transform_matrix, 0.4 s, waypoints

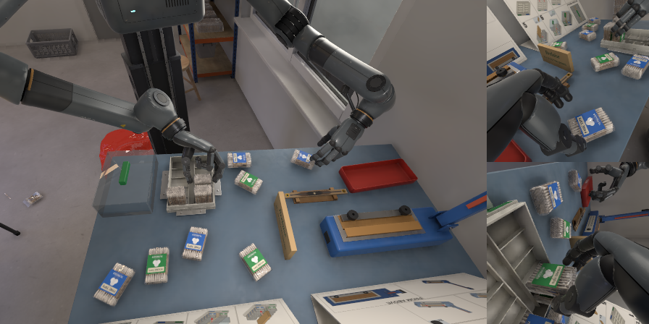R 518 -82 71, 62 -27 -74, 41 91 1, 52, tips 16 12 124, 27 81 125, 6 81 125, -13 41 61. L 607 278 75, -34 -23 -91, -56 83 -1, 60, tips 17 -9 124, 27 -85 125, 6 -85 125, -13 -40 66. Camera 869 -224 617, -49 39 -78, 53 84 8
right matrix: -0.673 0.406 0.619 0.518 0.307 0.914 -0.265 -0.082 -0.673 0.011 -0.740 0.071; gripper: 0.052; thumb: 0.016 0.012 0.124; index: 0.027 0.081 0.125; middle: 0.006 0.081 0.125; ring: -0.013 0.041 0.061
left matrix: -0.759 -0.558 -0.336 0.607 -0.507 0.830 -0.233 0.278 0.409 -0.007 -0.913 0.075; gripper: 0.060; thumb: 0.017 -0.009 0.124; index: 0.027 -0.085 0.125; middle: 0.006 -0.085 0.125; ring: -0.013 -0.040 0.066

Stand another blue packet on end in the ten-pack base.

right matrix: -0.673 0.406 0.619 0.508 0.307 0.914 -0.265 -0.077 -0.673 0.012 -0.740 0.119; index: 0.026 0.081 0.125; ring: -0.013 0.040 0.066
left matrix: -0.758 -0.558 -0.339 0.601 -0.510 0.830 -0.226 0.274 0.408 0.002 -0.913 0.025
